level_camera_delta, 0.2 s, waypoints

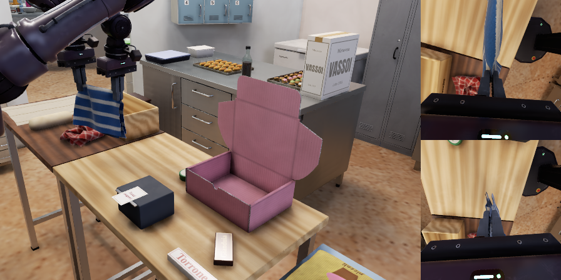R -272 330 1034, -7 100 5, -59 0 -81, 3. L -412 333 1126, 7 100 -6, -58 -1 -82, 4. Base. Camera 603, 1 41 91, 100 -3 0

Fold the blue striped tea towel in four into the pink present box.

R499500501500500500502 L499500501500500500499 B501497498
